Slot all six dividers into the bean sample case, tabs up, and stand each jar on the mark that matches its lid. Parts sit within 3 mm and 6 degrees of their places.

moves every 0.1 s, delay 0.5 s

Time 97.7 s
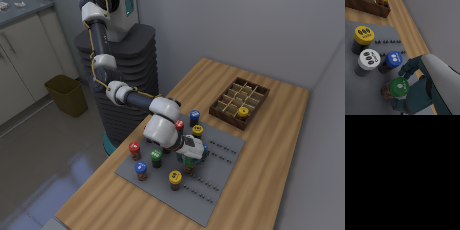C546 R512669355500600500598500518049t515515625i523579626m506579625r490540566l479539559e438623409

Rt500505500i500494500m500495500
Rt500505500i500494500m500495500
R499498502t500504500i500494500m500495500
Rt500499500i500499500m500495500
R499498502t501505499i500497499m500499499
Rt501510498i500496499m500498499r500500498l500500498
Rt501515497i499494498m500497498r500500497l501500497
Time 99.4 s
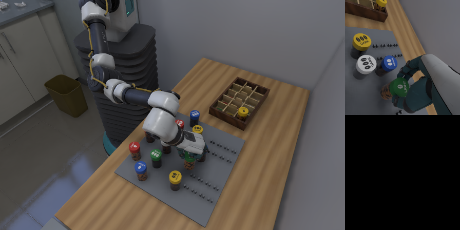C546 R512660355500600500598500518035t515521624i524570626m506571625r490540561l479540555e436622408

R530495563
R530498563
R530498563500501500500
R530498563r500502499l500500499
R529498562500501500500
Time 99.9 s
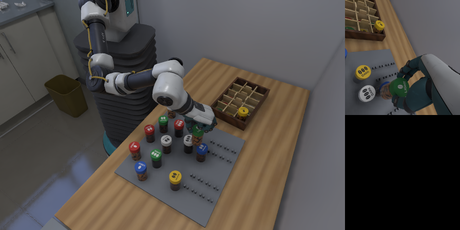C546 R520643371500600499598500517035t515521625i524570625m506571625r490541558l479541552e435621407

R527499557
R524499552
R521500546500501500500
R519501542
R516503535
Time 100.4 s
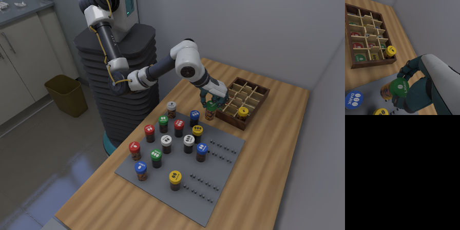C546 R535643401500600500599500515035t515521625i524570625m506571625r490542556l478542551e449635422

R514505530
R510507522
R507507516
R503505508
hold
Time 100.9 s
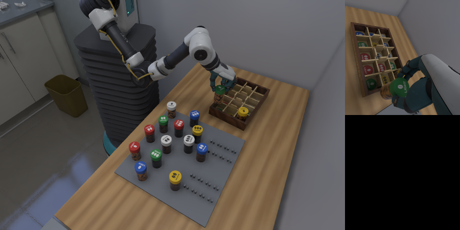C546 R547644424500600500599500514035t515521625i524570625m506571625r490543556l478542551e466643445

R499499501
hold
hold
hold
hold
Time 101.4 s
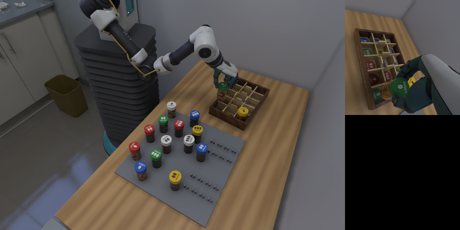C546 R551648432500600500599500514035t515521625i524570625m506571625r490543556l478542551e470644456

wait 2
R501509501
R502521501
R502533501
R501535501
R499534501
R499529501
R499521501
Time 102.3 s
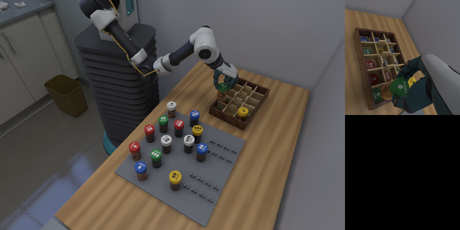C546 R551650431500600500599500514035t515521625i524570625m506571625r490543556l478542551e470644456

R499515501
R499507501
hold
hold
R500499501t501510498i499495499m500496498
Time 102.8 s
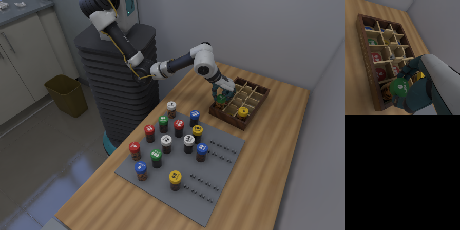C546 R551666431500600500599500514035t515521625i524570625m506571625r490543556l478542551e464649459

Rt500503500i500498500m500499500
R500498501t500499500i500501500m500501500
R499496501t500497500i500503500m500503500
R499487501t500495500i500505500m500505500
R498476499t500494500i500508500m500507500r500498504l500499504
R491469489t500497500i500506500m500505500l500499503
R481472476m500502500r500498507l501498506
R470480461500499500500t500501500r500500504l501499503
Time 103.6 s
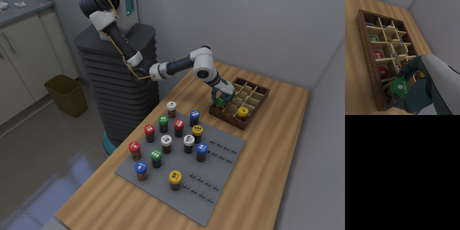C546 R551669431500600500599500514037t515519625i524571626m506572625r490543556l478542551e463650459

R464489451r500500504
R462495449500499500500r500500502l500500502
R463498451500499500500r500500502
R467499456r500500502
R471499460500499500500l501500502
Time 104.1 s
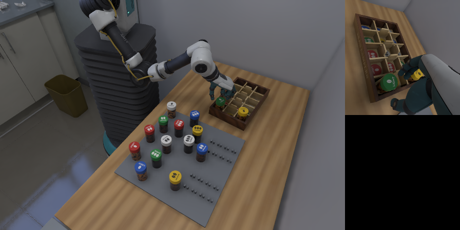C546 R547659425500600500599500514049t515514625i524579626m506579625r490541561l478540555e463648453

R475500467r500499501
R479501472500499500500r500499501
R483503479
R488504485
R493503492
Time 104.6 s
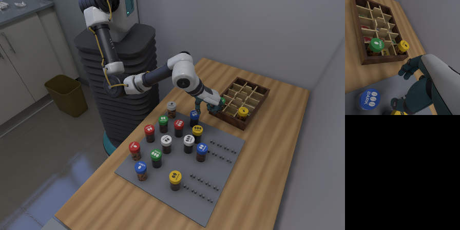C546 R530658401500600500599500516048t515515625i524579626m506578625r490541565l478539558e442643427

hold
hold
hold
R500506501
R499513501
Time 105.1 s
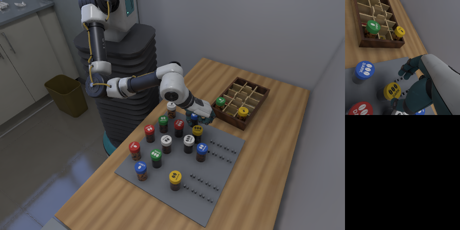C546 R521660390500600500599500517048t515515625i524579626m506578625r490540566l479539559e429635416

R499518501
R499516501
R500513501
R500510501
R500505502
hold
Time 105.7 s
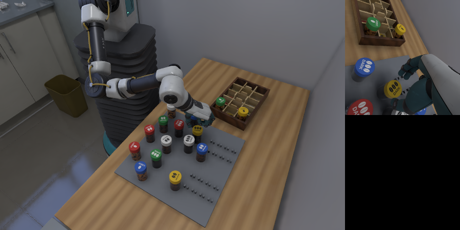C546 R521663389500600500599500517048t515515625i524579626m506578625r490540566l479539559e428635416

hold
hold
Rt500506500i500494500m500495500
R499499501
Ri500494500m500495500
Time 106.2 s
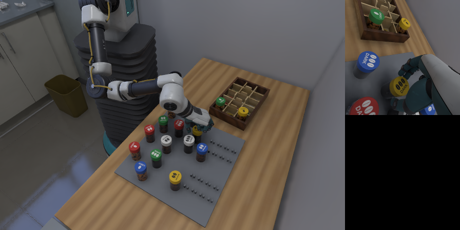C546 R521669389500600500599500517048t515515625i524579626m506578625r490540566l479539559e428638418

Rt500505500i500494500m500495500
Rt500501500i500494500m500495500
Ri500499500m500499500
Rt501506499i499498499m500499499r500500499l500500499
Rt501512498i499497499m500497499r500500497l500500497
Rt501514497i499495498m500495498
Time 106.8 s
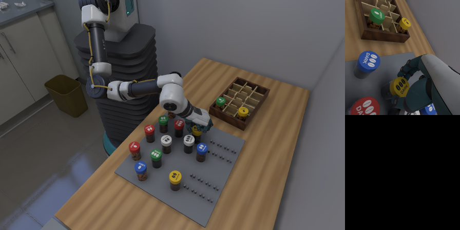C546 R521670389500600500599500517038t515520625i524573626m506573625r490540566l479539559e428638418

R500497501r500500497
R500488501i499493498m500493498r500500497l501501498
R501476502l501501498
R505465506500499500500i499493499r500500497l501501498
R510460511500498500500r500500497l500500498
R521459520500496500500
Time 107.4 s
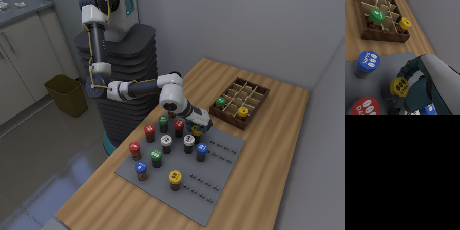C546 R521670389500600500599500517035t515521625i524571625m506572625r490540564l479539557e428638418

R531463528500496500500r500501497l500500498
R541472537500496500500
R546482541500496500500
R545491540500496500500i500494499r500501499l500501499
R542495537500496500500
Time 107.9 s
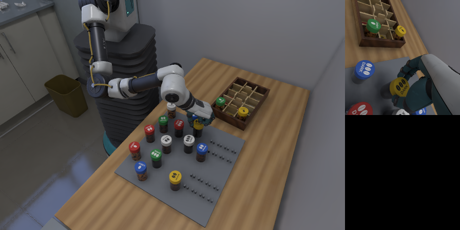C546 R523659391500600500598500518035t515521624i523571625m507572625r490540560l479540554e431635416

R536498533499496500500
R532498530m499494499r499501499l500501499
R528498526500498499500
R524497522500498499500
R518498517
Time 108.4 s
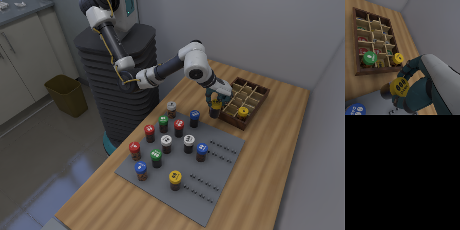C546 R542648407500600500597500525035t515521624i524571625m507572625r490541557l479541552e458638431

R514498513499499500500
R508498508500499500500
R503498504
hold
hold
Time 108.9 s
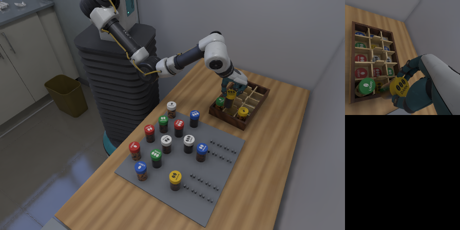C546 R558648420500600500596500529035t515521624i524571625m506572626r490542556l478542551e474635445

R499509502499500499500
R500521502498500498500
R500533502
R500535501
R499534501
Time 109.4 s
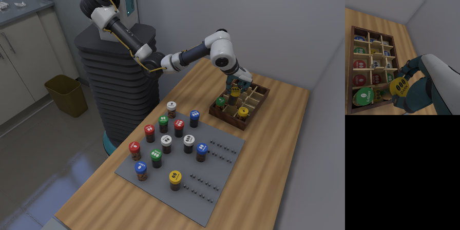C546 R562648423500600500595500531035t515521624i524571625m506572626r490542556l478542551e478634448

R499528501
R499521501
R499515501
R499508501
Rt499512498m500494498r500501500
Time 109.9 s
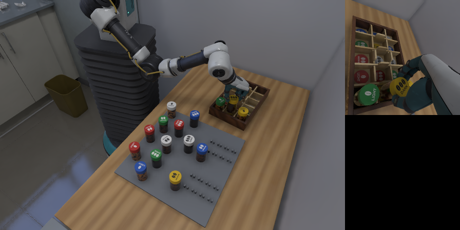C546 R562661423501600499595499531035t515521624i524571625m506572626r490542556l478542551e474638450

hold
hold
R500499501t500506499i499497499m500497499
R500498501t501500500i500501500m500500501r500499500
Rt501498500i500503500m500502500
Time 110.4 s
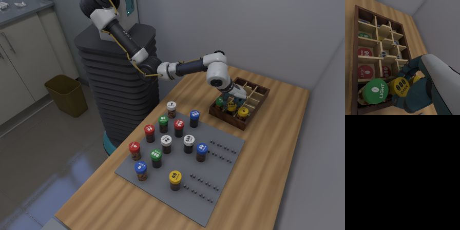C546 R562669423502600498595499531035t515521624i524571625m506572626r490542556l478542551e472641451

R499496501t500496500i500504500m500504500
R499488501t500494500i500507500m500507500r500499502l500499501
R498478500t500495500m500505500l501497503
R491471494500499500500t500498500i500503500r500499506l501498506
R482472485500498500500r500499504l501498505
R470479474500496500500l500500502
R462488466500496500500r500500502l500500502
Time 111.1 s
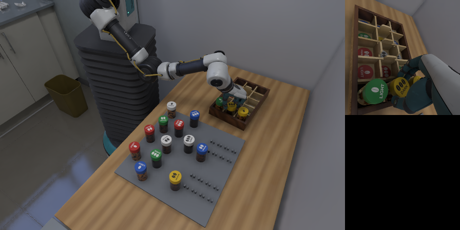C546 R562669423501600498595499531040t515519624i524573625m506574626r490542556l478542551e472641451

R455494460501495501500r500500502
R453497457501495501500l501499503
R452498456500495501500r500500502l500500502
R454498458500495500500r500500502
R457498462500496500500r500500502l500500501
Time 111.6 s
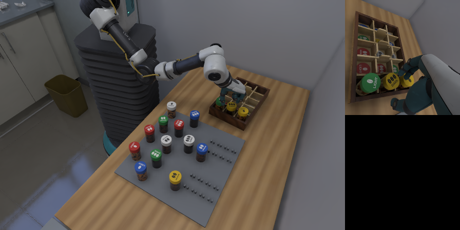C546 R556659418502600498594499533049t515515624i524578625m506579626r490540562l479539556e469639444

R460499465501496501500
R465500469501496501500
R469500472
R473500476500498500500
R477501480500498500500
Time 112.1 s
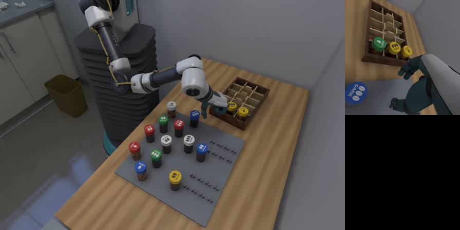C546 R534658397501600499591500541049t515515624i524578625m506579626r490540565l478539559e448637423

R482502485500498500500
R487504489500498500500
R493503495
R497500499
hold
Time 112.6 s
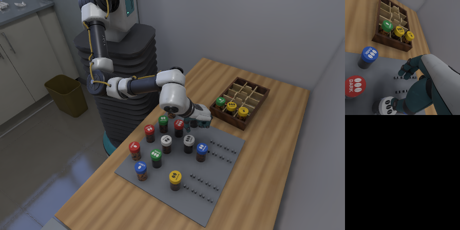C546 R517658382501600500589500546049t515515624i524578625m506579626r490540566l478539560e432628411

hold
hold
R499506501
R499513501
R499518501
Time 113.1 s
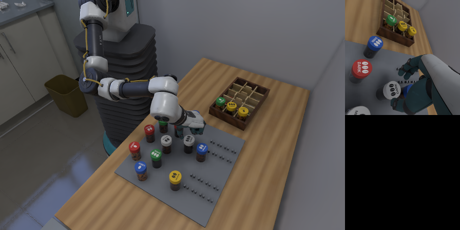C546 R512660377501600500588499548049t515515624i524578625m506579626r490540566l478539560e428625408

R500516501
R500513501
R500509502
R499505501
R499501501
hold
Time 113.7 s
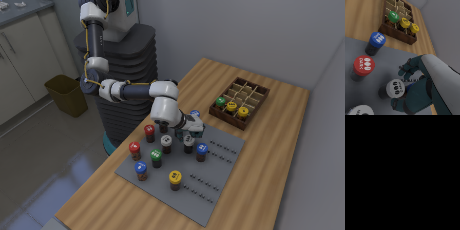C546 R512665377500600500588500548049t515515624i524578625m506579626r490540566l478539560e428626409

hold
Rt500505500i500495500m500495500
hold
R499499501t500505500i500495500m500495500
Rt500505500i500495500m500495500
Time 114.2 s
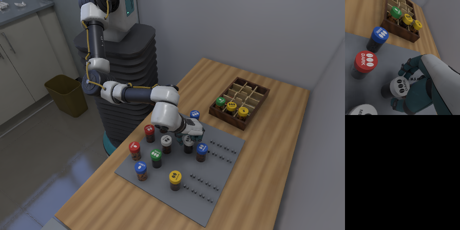C546 R512670377501600500588500548049t515515624i524578625m506579626r490540566l478539560e429628411

Rt500504500i500495500m500494500
Rt500499500i500495500m500499500
Rt500504499i499499500m500498499
Rt501509498i499498499m500497498r500500498l501501498
Rt501512498i499498499m500496498r500500497
R500496502t501509499m500497499l501500497
